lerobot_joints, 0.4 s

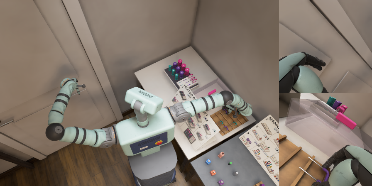R joints -4 96 -94 60 27 84 24, 65 -668 20, -1 23 -97, 99 14 2, 19, tips 13 17 105, 13 61 105, 5 37 60. L joints 5 135 12 112 131 -58 50, 440 330 414, 0 0 -100, -100 0 0, 81, tips 13 10 103, 18 -89 104, 3 -90 105. Torso joints 274. Base. Camera -431 72 1617, 49 -9 -87, -32 -95 -8
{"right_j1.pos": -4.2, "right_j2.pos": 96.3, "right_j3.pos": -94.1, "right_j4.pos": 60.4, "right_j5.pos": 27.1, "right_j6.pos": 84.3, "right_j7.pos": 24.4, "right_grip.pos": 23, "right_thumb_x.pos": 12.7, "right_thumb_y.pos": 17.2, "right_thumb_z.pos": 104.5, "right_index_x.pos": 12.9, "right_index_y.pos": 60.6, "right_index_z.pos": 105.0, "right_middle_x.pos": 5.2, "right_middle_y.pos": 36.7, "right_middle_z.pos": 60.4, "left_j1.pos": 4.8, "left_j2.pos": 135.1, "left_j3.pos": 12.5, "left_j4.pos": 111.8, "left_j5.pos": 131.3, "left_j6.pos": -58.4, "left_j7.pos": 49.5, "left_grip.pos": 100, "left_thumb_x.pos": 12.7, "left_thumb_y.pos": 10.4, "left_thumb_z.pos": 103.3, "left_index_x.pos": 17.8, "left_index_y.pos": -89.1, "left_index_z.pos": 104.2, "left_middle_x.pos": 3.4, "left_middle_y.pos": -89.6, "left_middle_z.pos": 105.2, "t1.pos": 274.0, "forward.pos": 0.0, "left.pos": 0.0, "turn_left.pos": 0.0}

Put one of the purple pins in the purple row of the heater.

{"right_j1.pos": -4.5, "right_j2.pos": 97.5, "right_j3.pos": -93.9, "right_j4.pos": 62.5, "right_j5.pos": 28.9, "right_j6.pos": 82.2, "right_j7.pos": 23.0, "right_grip.pos": 4, "right_thumb_x.pos": 13.4, "right_thumb_y.pos": 23.8, "right_thumb_z.pos": 103.7, "right_index_x.pos": 13.5, "right_index_y.pos": 54.6, "right_index_z.pos": 104.2, "right_middle_x.pos": 5.2, "right_middle_y.pos": 36.7, "right_middle_z.pos": 56.1, "left_j1.pos": 4.8, "left_j2.pos": 135.1, "left_j3.pos": 12.5, "left_j4.pos": 111.8, "left_j5.pos": 131.3, "left_j6.pos": -58.4, "left_j7.pos": 49.5, "left_grip.pos": 100, "left_thumb_x.pos": 12.7, "left_thumb_y.pos": 10.4, "left_thumb_z.pos": 103.3, "left_index_x.pos": 17.8, "left_index_y.pos": -89.1, "left_index_z.pos": 104.2, "left_middle_x.pos": 3.4, "left_middle_y.pos": -89.6, "left_middle_z.pos": 105.2, "t1.pos": 274.0, "forward.pos": 0.0, "left.pos": 0.0, "turn_left.pos": 0.0}
